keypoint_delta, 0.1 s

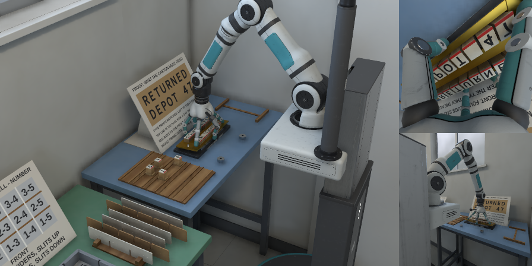R -1 1188 1980, -1 100 -3, -87 1 50, 104, tips 0 -60 147, 108 -36 133, 35 49 147, -35 49 147, -113 -38 129. Base. Camera 1220, 0 51 86, 100 1 0

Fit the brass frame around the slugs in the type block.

R501500500487500507513500492t500518497i496502503m496486498r502485498l504502504 B500500500
